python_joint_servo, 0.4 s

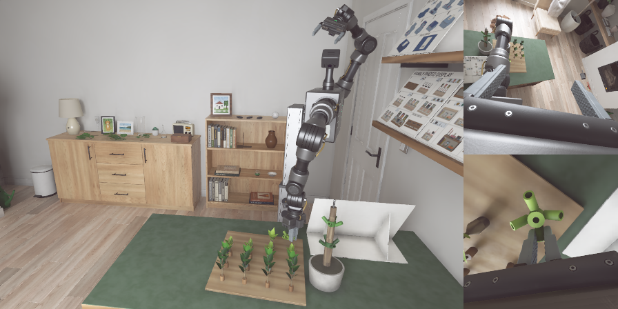R joints 23 86 -125 103 13 -17 120, 27 -579 852, 0 0 -100, 53 85 0, 12. L joints 154 -6 -38 77 -58 44 159, 30 -176 1772, -32 -74 -59, -93 13 35, 110. Torso joints 931. Base. Camera 248 -1785 1627, -39 87 -29, 91 41 1
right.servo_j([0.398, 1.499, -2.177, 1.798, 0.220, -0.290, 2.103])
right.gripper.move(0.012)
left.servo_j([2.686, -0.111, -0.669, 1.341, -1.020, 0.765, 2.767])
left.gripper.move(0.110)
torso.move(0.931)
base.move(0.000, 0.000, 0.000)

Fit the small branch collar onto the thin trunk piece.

right.servo_j([0.384, 1.804, -1.989, 1.921, 0.020, -0.068, 1.838])
right.gripper.move(0.000)
left.servo_j([2.687, -0.111, -0.670, 1.338, -1.021, 0.767, 2.764])
